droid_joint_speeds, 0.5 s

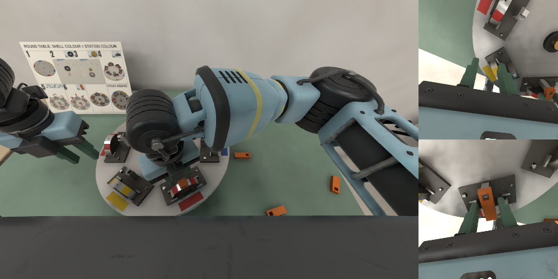R joints 114 -1 -86 109 -90 94 -101, 320 79 958, 0 0 -100, 50 -87 0, 36. L joints 124 74 -86 135 100 -97 -104, 352 312 1009, 1 0 -100, 26 -97 0, 36. Torso joints 418. Base. Head 0 54. Camera 181 0 1315, 59 0 -81, 0 -100 0

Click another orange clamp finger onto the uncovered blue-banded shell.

[0.06, 0.08, 0.09, 0.08, 0.10, 0.06, 0.06, 0.67, 0.00, 0.00, 0.00, 0.00, 0.00, 0.00, 0.00, 0.67, 0.000, 0.000, 0.000, 0.000, 0.00, 0.00]
